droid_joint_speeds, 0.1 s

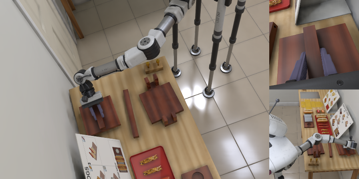R joints -14 94 109 58 121 89 -107, 963 -14 58, 36 63 -69, 86 -50 -1, 28. Torso joints 636. Base. Camera 1162 656 1456, -27 -39 -88, -63 76 -14

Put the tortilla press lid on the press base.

[-0.49, 0.26, -0.05, 1.00, 0.13, -0.35, 0.22, 1.00, 0.000, 0.000, 0.000, 0.00]
